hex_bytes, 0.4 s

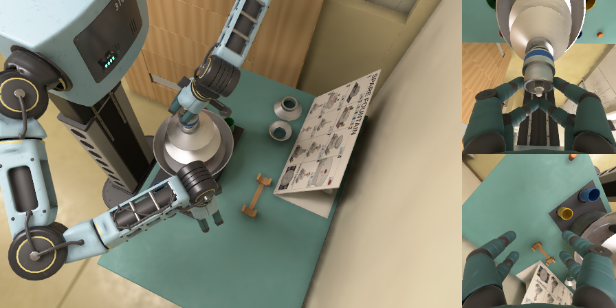R -58 903 245, 1 100 1, -47 0 88, 68, tips 19 -42 131, 19 42 131, -19 42 131, -19 -42 131. L -114 787 490, -45 86 22, -42 1 -91, 37, tips 19 26 130, 19 -28 131, -19 -6 126, -19 7 125. Base. Camera 1143, 1 91 41, 100 -1 0

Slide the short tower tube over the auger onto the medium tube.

7FF8057FE80080080063C8008008008008008008008008008008008008067FF80C800800800CD1800800800800800800800800800800800800800800800
